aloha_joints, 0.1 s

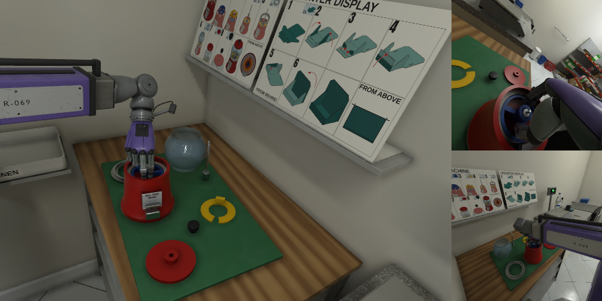R joints -13 84 32 -31 -105 121, 518 7 149, -1 0 -100, -36 -93 0, 43, tips 15 19 122, 24 75 123, 7 79 123, -8 30 73, -18 31 65. Torso joints 706. Base. Camera 295 -666 646, 51 70 -51, 84 -53 12
[-0.226, 1.461, 0.032, -0.535, -1.827, 2.117, 0.46, 0.015, 0.019, 0.122, 0.024, 0.075, 0.123, 0.007, 0.079, 0.123, -0.008, 0.030, 0.073, -0.018, 0.031, 0.065, 0.706, 0.000, 0.000, 0.000]

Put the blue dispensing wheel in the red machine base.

[-0.226, 1.470, 0.031, -0.536, -1.834, 2.113, 0.44, 0.015, 0.019, 0.122, 0.024, 0.075, 0.123, 0.007, 0.076, 0.123, -0.008, 0.031, 0.076, -0.018, 0.032, 0.069, 0.706, 0.000, 0.000, 0.000]
